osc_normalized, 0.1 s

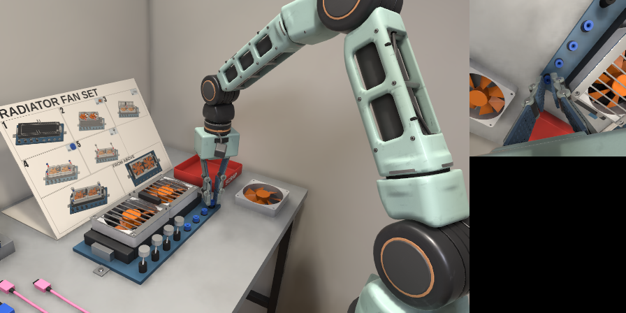R 511 -153 43, 0 0 -100, 50 87 0, 13. Base. Camera 54 441 505, 51 -75 -42, -80 -59 9

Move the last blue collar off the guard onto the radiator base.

[0.001, 0.000, -0.009, 0.000, 0.000, 0.000, 0.87, 0.000, 0.000, 0.000]
